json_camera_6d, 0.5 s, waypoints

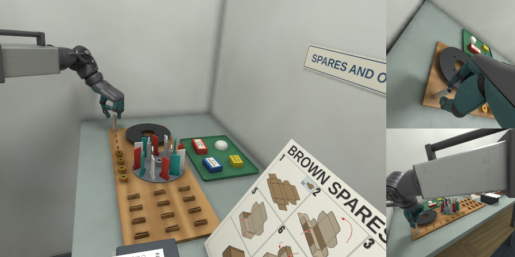R -299 -52 972, -12 89 43, 99 10 8, 9, tips 15 28 122, 15 67 123, 6 36 87, -9 31 79, -18 32 70. Base. Camera 1335, 9 -90 -43
{"arm": {"position": [-0.299, -0.052, 0.972], "rotation": [-0.026, -0.436, 0.899, 0.992, 0.099, 0.077], "gripper": 0.009, "thumb": [0.015, 0.028, 0.122], "index": [0.015, 0.067, 0.123], "middle": [0.006, 0.036, 0.087], "ring": [-0.009, 0.031, 0.079], "little": [-0.018, 0.032, 0.070]}, "base": [0.000, 0.000, 0.000]}

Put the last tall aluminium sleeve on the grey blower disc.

{"arm": {"position": [-0.299, -0.049, 0.973], "rotation": [-0.027, -0.435, 0.900, 0.992, 0.102, 0.079], "gripper": 0.000, "thumb": [0.015, 0.034, 0.121], "index": [0.016, 0.061, 0.122], "middle": [0.006, 0.036, 0.086], "ring": [-0.009, 0.031, 0.078], "little": [-0.018, 0.032, 0.071]}, "base": [0.000, 0.000, 0.000]}
